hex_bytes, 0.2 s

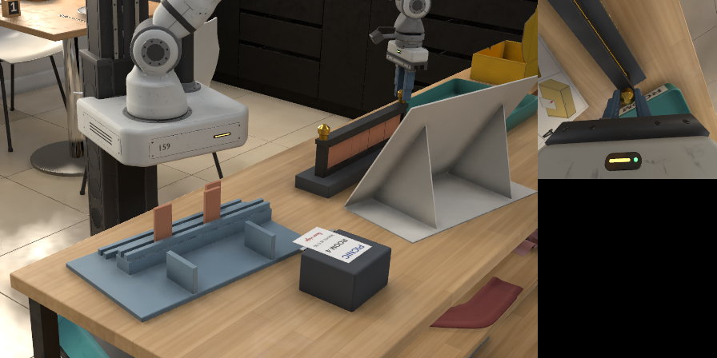R 351 589 1896, 0 100 0, -39 0 92, 24. Base. Camera 732, 2 40 92, 100 -4 0

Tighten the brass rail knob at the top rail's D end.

8008008007FE7FCD5DFF0800800800
